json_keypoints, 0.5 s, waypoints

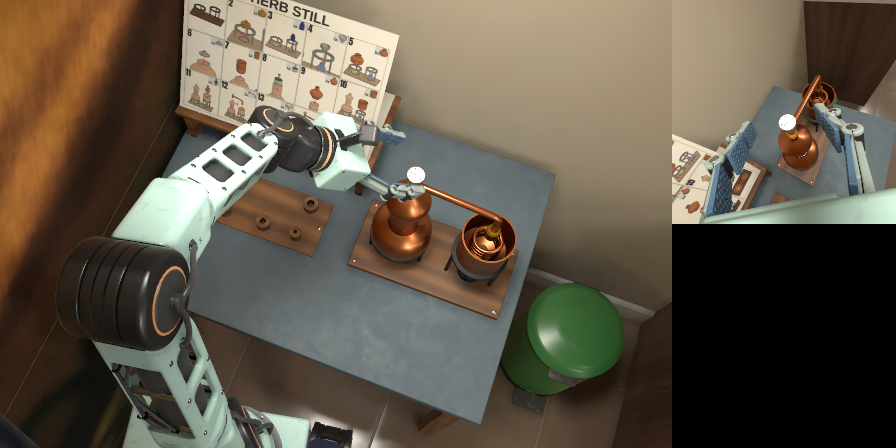R 501 -188 414, 31 -67 -68, -91 -42 0, 86. Base. Camera -2 -159 1416, 36 6 -93, 16 -99 0
{"arm": {"points": [463.8, -108.3, 495.5, 549.2, -165.9, 414.4, 453.4, -210.6, 414.2]}, "base": [0.0, 0.0, 0.000]}

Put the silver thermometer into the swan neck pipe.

{"arm": {"points": [454.0, -84.6, 540.9, 563.2, -132.9, 461.0, 419.5, -198.4, 460.3]}, "base": [0.6, -0.5, 0.000]}
